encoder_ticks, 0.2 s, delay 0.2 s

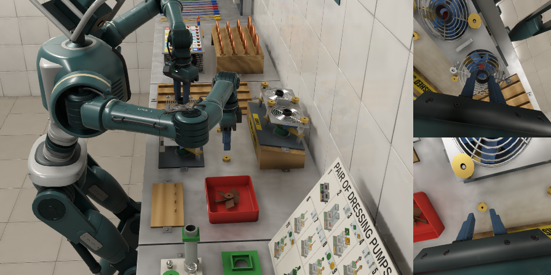R joints 91 32 -91 100 -90 90 -109, 455 -108 68, 1 -1 -100, 5 100 -1, 34. L joints 115 33 -103 123 -71 81 -52, 333 89 135, -1 1 -100, -66 75 1, 27. Torso joints 354. Base. Camera 223 -1543 942, 10 86 -51, 99 -12 0
3079,2411,1009,3187,1021,3067,810,34,3356,2426,881,3453,1238,2965,1453,27,354,0,0,2048

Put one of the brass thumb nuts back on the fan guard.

3060,2411,998,3183,1001,3048,807,34,3339,2410,869,3457,1208,2946,1473,0,354,0,0,2048
